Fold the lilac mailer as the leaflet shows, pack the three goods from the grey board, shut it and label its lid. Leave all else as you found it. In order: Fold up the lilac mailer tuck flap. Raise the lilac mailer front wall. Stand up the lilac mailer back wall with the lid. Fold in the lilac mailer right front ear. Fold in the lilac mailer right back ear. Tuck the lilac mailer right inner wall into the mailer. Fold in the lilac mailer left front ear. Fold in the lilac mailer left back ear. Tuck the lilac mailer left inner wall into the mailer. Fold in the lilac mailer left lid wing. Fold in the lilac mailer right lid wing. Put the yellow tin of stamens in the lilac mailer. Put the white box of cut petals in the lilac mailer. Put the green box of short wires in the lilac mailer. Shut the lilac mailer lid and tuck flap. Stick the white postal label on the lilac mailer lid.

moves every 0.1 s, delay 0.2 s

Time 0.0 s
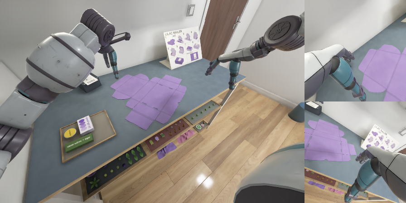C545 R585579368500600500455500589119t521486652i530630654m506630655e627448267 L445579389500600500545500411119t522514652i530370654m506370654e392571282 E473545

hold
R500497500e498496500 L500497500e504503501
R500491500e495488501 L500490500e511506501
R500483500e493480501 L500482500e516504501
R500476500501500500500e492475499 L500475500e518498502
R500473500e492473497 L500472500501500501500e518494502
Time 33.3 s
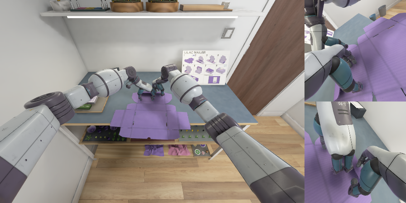C545 R512650423510599486445517582026t524524633i525587633m509554593e576606313 L489652410500600500400500492069t521488653i531396654m506400654e402581321 E500545

R515464507500495500500i499502501 L498507500t500498500
R523465498502491502500i499503501 L498493496t500497499i499505500m500501500e489493497
R526478482504487505500i499504501 L499476491502500500500t500495500i499505500m500502500e481486496
R524491469506485507500 L500467480504500500500t501483498i499512499m500507499e471485491
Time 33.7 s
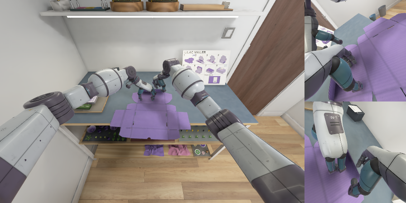C545 R516639425510599487442517580027t524524633i525588634m509554593e578601314 L489652409500600500400500492069t521487654i531396655m506399654e402581319 E500545

R519499462507484507500i500502500 L499478463506501500500t502471495i499518497m500512498e461491482
R510504461507483505500 L498492451509501500500t500501500i500501500m500502500e455497474
R501509462506482502500 L497499447510502500500t499508502i500497501m500501501e454499470
R494512463506482500500 L497502445510502500500t499511503i501496502m500500502e458499470
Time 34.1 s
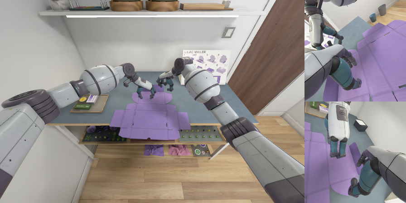C545 R525633412503600500423502564029t524524633i524592635m509554593e597609301 L487641398499600508400500493035t523465651i529412653m506408653e383575312 E500545

R490513463506483498500 L497503444510502500500m500503501e462499470
R489512462507483498500 L498502443510502500500t500497500i500503500m500502500e465499469
R488513461507482497500 L498502443510502500500i500501500e469502469
R488512462507482497500 L498503443510502500500t500491499i500505499m500503499e472504469
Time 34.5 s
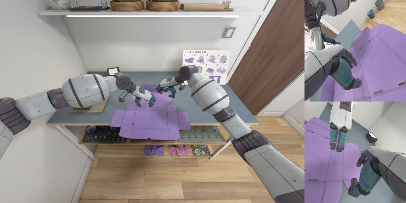C545 R523636398503599511411498545029t524524633i525592635m509554593e603614293 L487640377499597523400500495049t522477654i530408655m506408655e370574302 E500545

R488512463506482498500 L498503444510503500500t500499500i500502500m500502500e475506469
R488516463506483498500 L498503444510503500500t500497500i500504500m500505500e477509469
R488520464506484497500 L498502444510502500500t500497500i500504500m500504500e480511468
R491525472505487498500 L498504444510502501500i500505500m500505500e482513468
